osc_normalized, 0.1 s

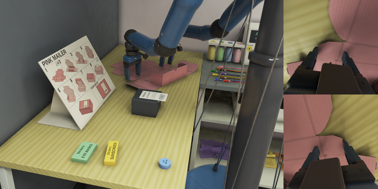R 634 -137 25, 12 10 -99, 21 -98 -7, 74. L 574 148 22, 2 -7 -100, 21 -97 7, 73. Base. Camera -668 978 617, 73 -53 -43, -57 -82 3

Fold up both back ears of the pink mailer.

[-0.009, 0.022, 0.058, 0.020, 0.010, 0.000, -0.48, -0.001, -0.023, 0.057, -0.022, 0.000, 0.007, -0.49, 0.000, 0.000, 0.000]
